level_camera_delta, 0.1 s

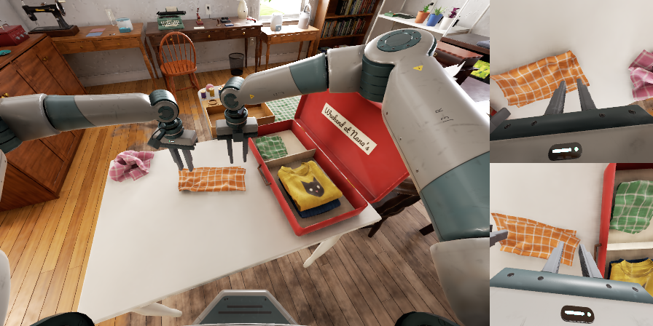R -25 506 473, 0 100 0, 99 0 14, 38. L -223 531 453, 0 100 0, -99 0 13, 28. Base. Head 0 48. Camera 588, 0 75 67, 100 0 0

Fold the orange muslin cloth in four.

R497500508500514500500 L503504507500486500500 B500500500
